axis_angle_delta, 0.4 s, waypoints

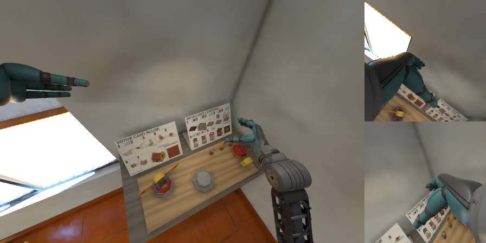R 585 -103 532, 42 74 -52, 91 -39 18, 96, tips 15 -12 123, 21 106 124, 4 106 125, -13 107 122. L 406 345 780, 77 -35 -54, -20 -93 31, 96, tips 15 12 123, 21 -106 124, 4 -106 125, -13 -107 122. Base. Head 16 50. Camera 234 22 943, 62 18 -76, 28 -96 0

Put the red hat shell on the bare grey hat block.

right position: 0.0 0.0 0.0; rotation: 0.72 -0.62 -0.31 0.1
left position: 0.0 0.0 0.0; rotation: 0.69 0.46 0.56 0.2
base: 4.4 -5.2 13.1
